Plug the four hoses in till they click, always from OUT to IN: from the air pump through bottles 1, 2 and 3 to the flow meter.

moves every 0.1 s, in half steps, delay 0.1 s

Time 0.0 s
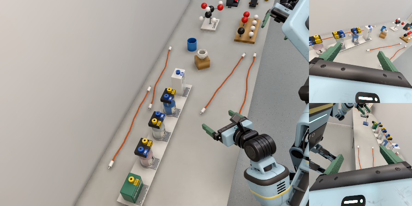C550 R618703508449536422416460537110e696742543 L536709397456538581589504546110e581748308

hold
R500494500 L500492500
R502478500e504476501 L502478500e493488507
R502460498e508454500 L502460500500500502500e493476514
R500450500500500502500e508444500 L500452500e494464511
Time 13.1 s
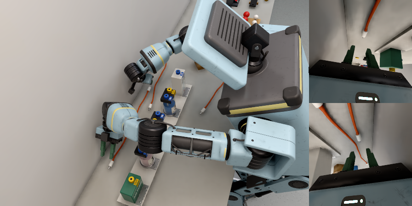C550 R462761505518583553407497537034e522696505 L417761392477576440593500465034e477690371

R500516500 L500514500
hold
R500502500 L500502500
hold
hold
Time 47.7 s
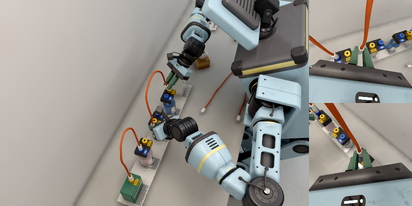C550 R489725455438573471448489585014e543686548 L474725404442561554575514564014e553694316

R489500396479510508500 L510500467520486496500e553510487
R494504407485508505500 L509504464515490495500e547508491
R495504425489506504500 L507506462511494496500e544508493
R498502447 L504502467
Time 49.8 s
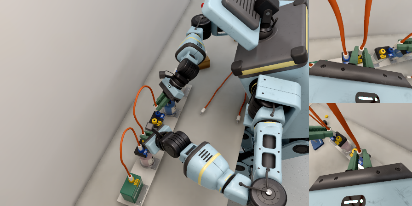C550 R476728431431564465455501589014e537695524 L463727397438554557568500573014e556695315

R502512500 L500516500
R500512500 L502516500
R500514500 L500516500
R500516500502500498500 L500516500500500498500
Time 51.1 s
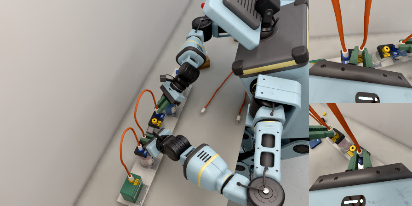C550 R477733431432564465455500589014e537698524 L463732397438553557568501573014e555695316

R496526501 L502554498490500490500
L502552498
R496530499502500491500 L502556498
R498542498506500489500
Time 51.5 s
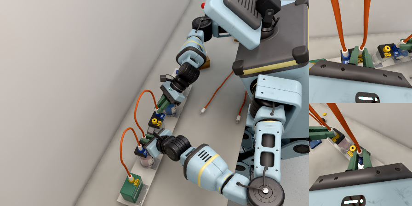C550 R477733431431564465455500589014e537698524 L463733397437553557568502573014e554695316

R498556500507500486500e500510492 L502552498
R498560500e500512492 L500536498494500489500e494508501
R498554500505500487500e498510490 L500516498497500495500
R498554500507500484500e500512492 L500508500499502496500
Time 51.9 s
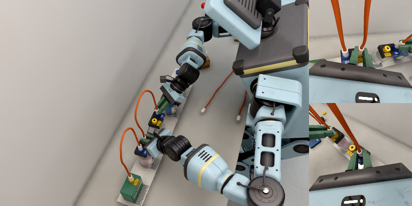C550 R477734431432564465455500589014e537698524 L463733397437553557568502574014e554695316

R498552500507500486500e500512490 L500504500
R496534501504500491500 L500502500500500498500
R496516501501500496500
R496504499500502498500 L500500500
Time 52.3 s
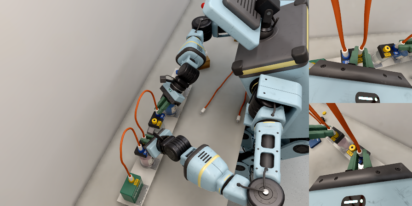C550 R477734431432564465454500589014e537698524 L463733397437553557568502574014e555696316

R496498499500502500500 L500496500
R496496499
hold
L500496500502500502500
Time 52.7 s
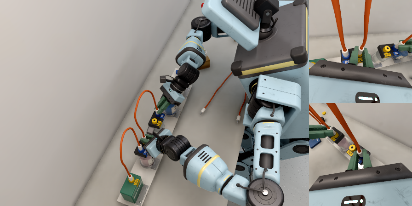C550 R477734431432565465455500589014e537698524 L463733397438554557568501574014e555696316

R496496499498500502500
hold
hold
R496498499500500500500 L500498500
R496502499500500498510 L500500500500500500510
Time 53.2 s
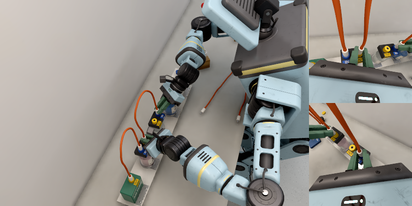C550 R477734431432565465455500589014e537698524 L463733397438553557568501574014e555696316

hold
hold
hold
R505500503 L504504497
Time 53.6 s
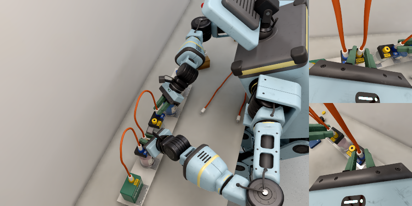C550 R476735431433565465455501589024e537698524 L463733397437553557568501574024e555696316

R521494512500500502500 L512498489
R537488523501500504509 L523494481500502502509
R550488537502498500500 L536492475496504501500
R554492546505498495500e510482551 L542494475490506500500
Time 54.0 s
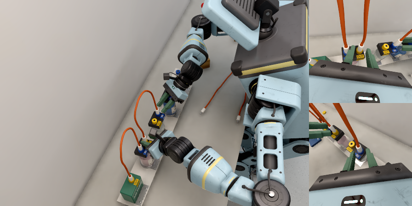C550 R482733435432564465454500589033e537697528 L466732394438553557568502573033e559696315

R544496546507498493500 L536500489489506498500
R528502537505498495500 L527504501491504498500
R513504522 L513506504
hold
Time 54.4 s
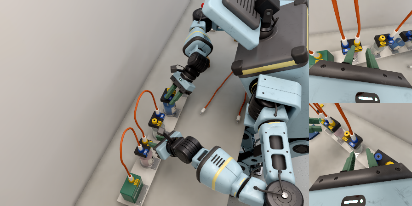C550 R490732444435568467453499588033e539695538 L474732392440557556571506570033e566696313

hold
L500500500
B499500500
B493500498
